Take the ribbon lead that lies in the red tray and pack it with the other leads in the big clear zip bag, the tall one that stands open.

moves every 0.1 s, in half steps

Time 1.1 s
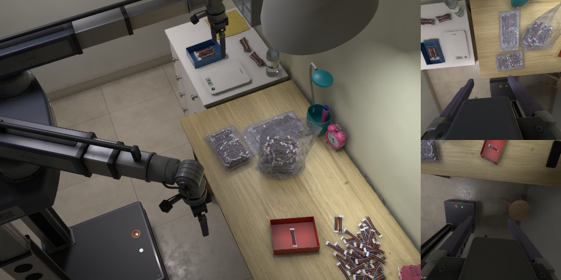C551 R459775398500600500535500406080e435712405 L476775581500600500536500407080e453712572

R498498499500500500460 L498498499
R515498507500494500460 L489498496
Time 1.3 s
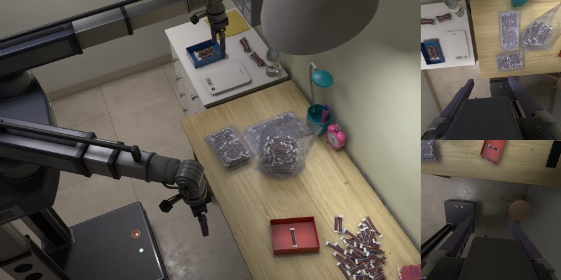C551 R459775398500600500536500407080e435712405 L476775581500600500536500407080e453712572

R536498518500482500460 L471498491
R564498530500472500460 L453498483
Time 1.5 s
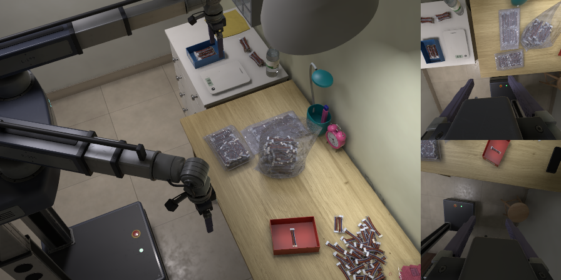C551 R463775400500600500542500409065e438712406 L473775580500600500536500407080e451712571

R581498536500464500466 L442498478
R596498542500458500500 L432498475
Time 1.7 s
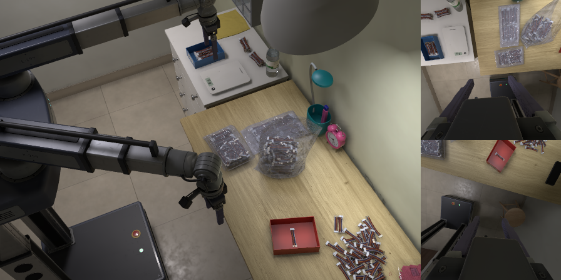C551 R472775403499600500553500415047e445712408 L467775577500600500536500407080e445712569

R605498545500452500500 L425498472
R614498550501448498500 L417498470
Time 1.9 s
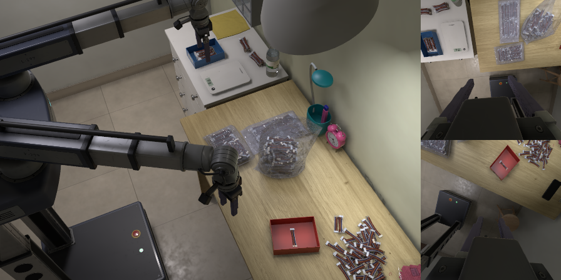C551 R483775408499600500567500426035e456712412 L460775574500600500536500407080e438712566

R620498552501446498500 L416498467
R621498555501446498500 L412498466
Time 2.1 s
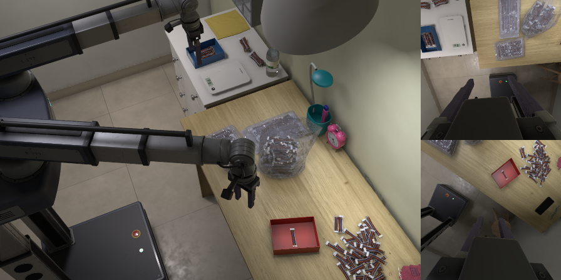C551 R495775413500600500580500439035e467712415 L452775571500600500536500407080e430712563

R625498556500444500500 L412498466
R619498554500446500500 L413498469
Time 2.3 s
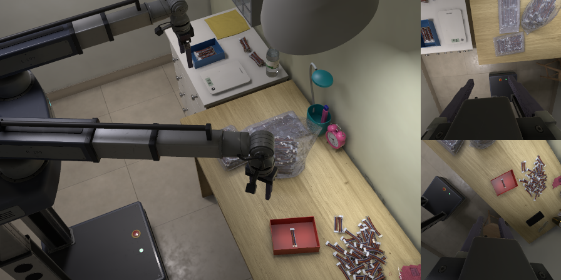C551 R507775418499600500590500455035e479712420 L443775568500600500536500407080e421712560

R617498553501448498500 L415498469
R608498549501452498500 L421498471
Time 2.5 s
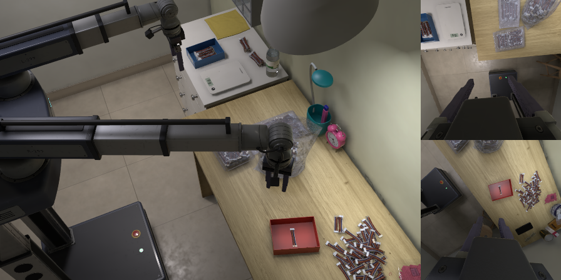C551 R519775423500600500596500472035e491712424 L435775565500600500536500407080e413712557

R600498544501456498500 L429498474
R587498538500460500500 L438498477
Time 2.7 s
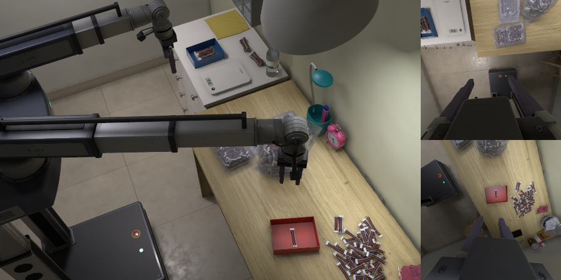C551 R529775427500600500599500486035e501712428 L428775562500600500536500407080e406712554

R573498533500466500500 L446498479
R549498524500478500500 L462498486
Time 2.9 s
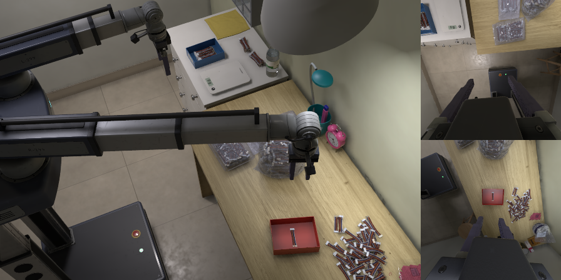C551 R536775430499600500600501497035e509712431 L423775560500600500536500407080e401712552

R522498511501490498500 L481498494
hold
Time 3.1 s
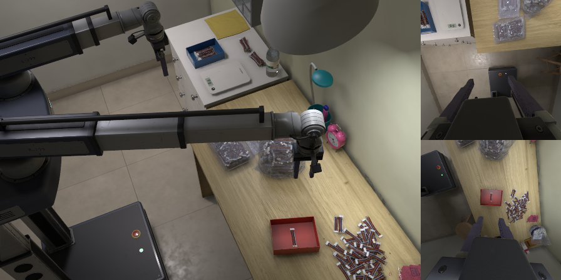C551 R537775431500600500600500500035e512712432 L422775560500600500536500407080e398712551

hold
R498498499
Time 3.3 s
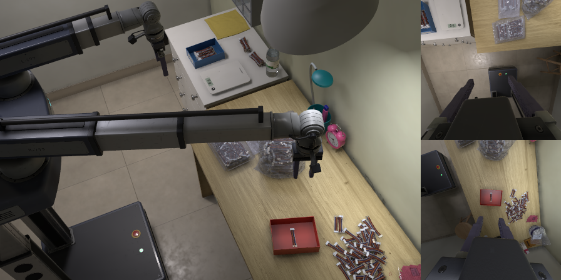C551 R537775431500600500600500500035e512712432 L422775560500600500536500407080e399712551

hold
hold
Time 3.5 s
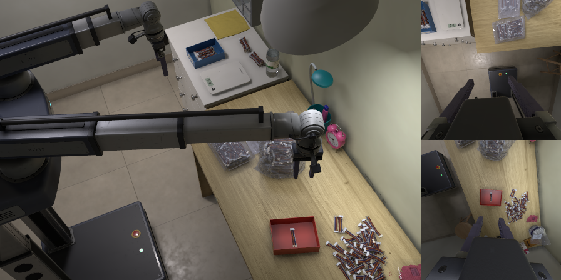C551 R537775431500600500600500500035e512712432 L422775560500600500536500407080e399712551

hold
L496498501
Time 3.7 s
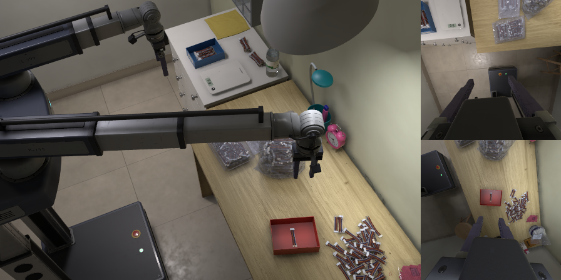C551 R537775431500600500600500500035e512712432 L422775560500600500536500407080e399712551

hold
hold
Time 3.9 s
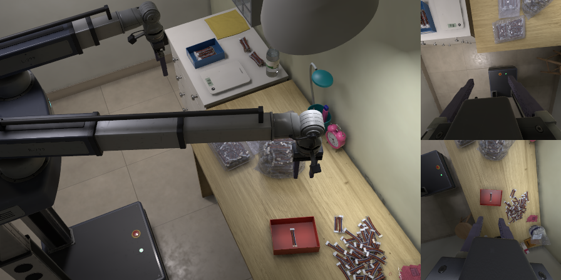C551 R537775431500600500600500500035e512712432 L422775560500600500536500407080e398712551

hold
hold
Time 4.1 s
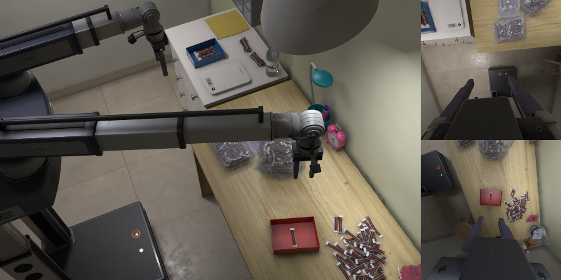C551 R537775431500600500600500500035e512712432 L422775560500600500536500407080e398712551

R497502501 L500502500
R497508501 L500508500
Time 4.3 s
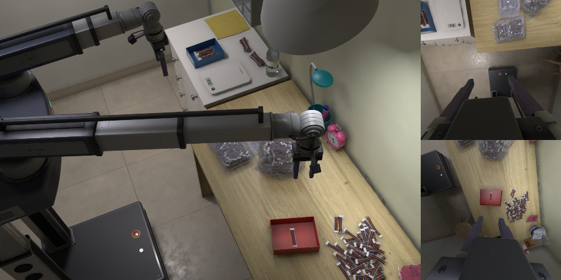C551 R537775431500600500600500500035e512712432 L422775560500600500536500407080e398712551

R499516502e502518501 L498516499e500518500
R500522500e502526501 L497524501e500526500
